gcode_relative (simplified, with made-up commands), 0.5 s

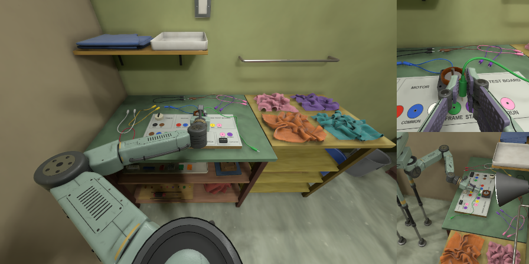R 790 -138 98, 91 -27 -31, -28 -96 0, 13. Base. Camera 237 -15 511, 72 -13 -69, -18 -98 0

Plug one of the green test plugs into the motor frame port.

G91 G1 X8.4 Y9.8 Z-23.0 A0.2 B1.5 C0.0 S11.4
